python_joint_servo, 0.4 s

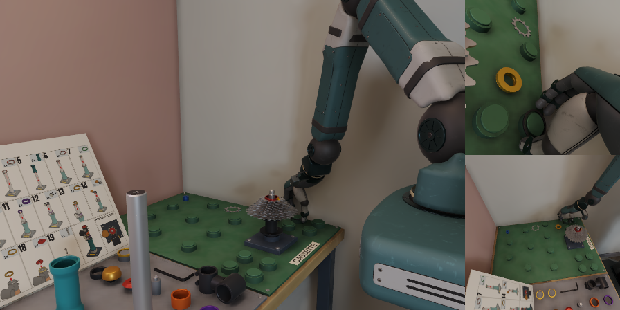R joints 37 40 124 -22 -10, 459 -291 23, -5 -10 -99, 87 -49 1, 45, tips 15 17 124, 21 77 126, 4 77 125. Torso joints 646. Base. Camera 4 632 405, 58 -79 -20, -81 -59 -1
arm.servo_j([0.649, 0.691, 2.172, -0.383, -0.175])
arm.gripper.move(0.045)
arm.move_thumb(0.015, 0.017, 0.124)
arm.move_index(0.021, 0.077, 0.126)
arm.move_middle(0.004, 0.077, 0.125)
torso.move(0.646)
base.move(0.000, 0.000, 0.000)

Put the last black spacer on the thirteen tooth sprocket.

arm.servo_j([0.650, 0.700, 2.170, -0.390, -0.175])
arm.gripper.move(0.039)
arm.move_thumb(0.015, 0.022, 0.124)
arm.move_index(0.021, 0.072, 0.126)
arm.move_middle(0.004, 0.072, 0.125)
